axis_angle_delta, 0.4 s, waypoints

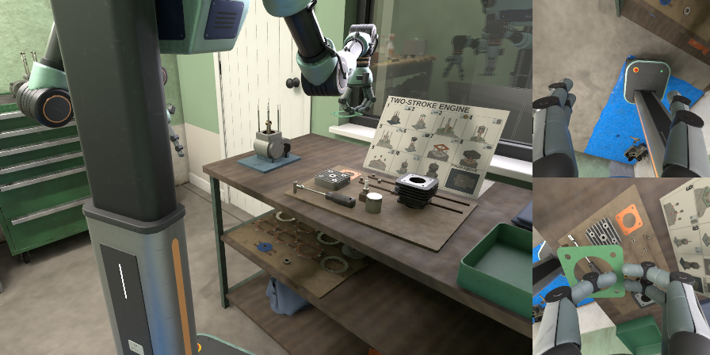R 621 -285 262, -1 0 -100, 72 -69 -1, 7, tips 0 -15 130, 12 9 131, -12 9 131. L 277 256 169, 0 0 -100, 0 -100 0, 126, tips 0 75 145, 12 -74 147, -12 -74 147. Base. Camera -549 -563 540, 81 43 -40, 46 -89 -2

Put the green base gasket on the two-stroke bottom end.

right position: -0.7 0.8 -0.9; rotation: -0.15 0.99 -0.04 2.5; gripper: 0.1; thumb: 0.0 0.4 -0.2; index: 0.0 -0.4 -0.2; middle: 0.0 -0.3 -0.1
left position: -0.1 0.7 -0.2; rotation: -0.83 -0.53 0.14 0.3
base: 3.5 4.6 12.4
